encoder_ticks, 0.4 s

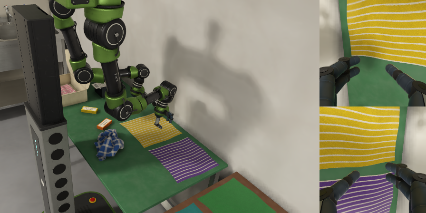R joints -11 5 88 3 -112 6, 504 -136 113, 35 6 -93, 93 8 35, 48, tips 0 -33 146, 12 32 147, -12 32 147. L joints -15 7 87 5 -112 11, 505 102 113, 35 -5 -93, -93 7 -35, 47, tips 0 33 146, 12 -32 147, -12 -32 147. Torso joints 842. Base. Camera -410 -1186 1071, 54 66 -52, 80 -59 9
1925,2110,3049,2085,770,2115,48,0,-33,146,12,32,147,-12,32,147,1874,2124,3033,2104,776,2175,47,0,33,146,12,-32,147,-12,-32,147,842,0,0,2048

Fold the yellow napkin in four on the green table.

1929,2230,2778,2113,786,2171,48,0,-33,146,12,32,147,-12,32,147,1884,2250,2752,2139,800,2221,47,0,33,146,12,-32,147,-12,-32,147,842,0,0,2048
